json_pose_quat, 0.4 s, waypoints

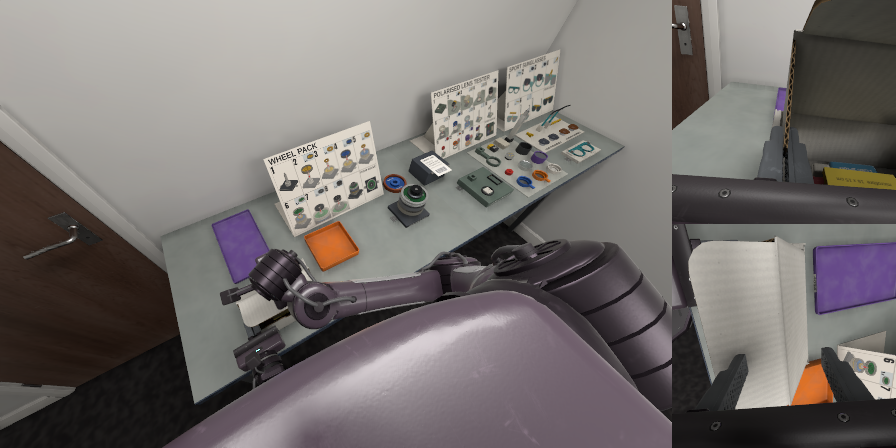R 394 -40 1078, 38 0 -92, 92 0 38, 71. L 408 69 949, 100 2 -9, 3 -100 2, 2. Base. Head -30 54. Camera 117 -37 1647, 51 -30 -81, -50 -87 0
{"right": {"position": [0.394, -0.040, 1.078], "rotation": [0.137, 0.693, 0.694, 0.139], "gripper": 0.071}, "left": {"position": [0.408, 0.069, 0.949], "rotation": [0.001, -0.739, -0.017, -0.674], "gripper": 0.002}, "base": [0.000, 0.000, 0.000], "head": [-0.526, 0.941]}

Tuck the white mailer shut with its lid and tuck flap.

{"right": {"position": [0.399, -0.040, 1.030], "rotation": [0.084, 0.701, 0.704, 0.084], "gripper": 0.072}, "left": {"position": [0.410, 0.070, 0.950], "rotation": [0.004, -0.743, -0.020, -0.669], "gripper": 0.000}}
